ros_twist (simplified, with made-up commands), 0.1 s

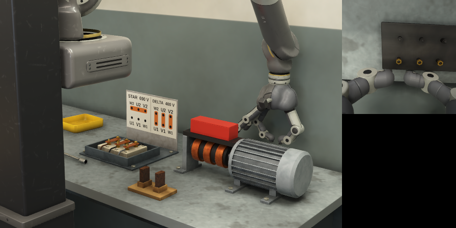R 702 -138 74, 4 1 -100, 0 100 1, 13, tips 0 -19 158, 30 125 157, 0 17 160, -30 125 157. Base. Camera -714 -910 573, 74 62 -26, 64 -77 1

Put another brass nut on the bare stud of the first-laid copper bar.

twist: {linear: {x: 0.006, y: -0.003, z: -0.035}, angular: {x: 0.00, y: 0.00, z: 0.00}}
gripper: {position: 0.013}
thumb: {thumb_x: 0.000, thumb_y: 0.000, thumb_z: 0.000}
index: {index_x: 0.000, index_y: 0.000, index_z: 0.000}
middle: {middle_x: 0.000, middle_y: 0.000, middle_z: 0.000}
ring: {ring_x: 0.000, ring_y: 0.000, ring_z: 0.000}
cmd_vel: {linear: {x: 0.000, y: 0.000}, angular: {z: 0.00}}
